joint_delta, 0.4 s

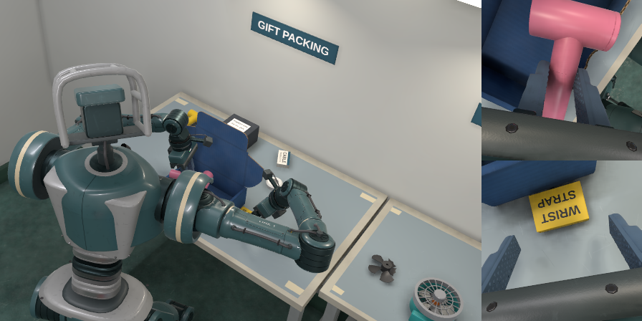R joints 81 99 -98 122 112 -52 -56, 338 -334 60, 22 52 -83, 91 -41 -1, 94. L joints 72 3 -71 102 74 -98 1, 354 -102 122, 1 -22 -97, -100 3 -2, 27. Torso joints 338. Base. Camera -875 -527 1312, 74 16 -65, 28 -96 9

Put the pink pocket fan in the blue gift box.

R482473478484506537461500 L510408482387483511516493 B500500500
